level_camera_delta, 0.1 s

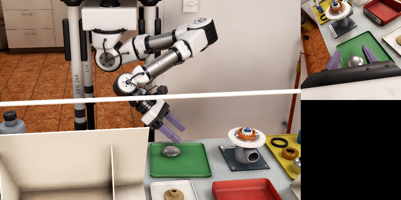R 89 583 1033, 74 64 -20, -26 0 -97, 67. Camera 663, 0 41 91, 100 0 0

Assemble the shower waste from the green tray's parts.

R467517504500499501500
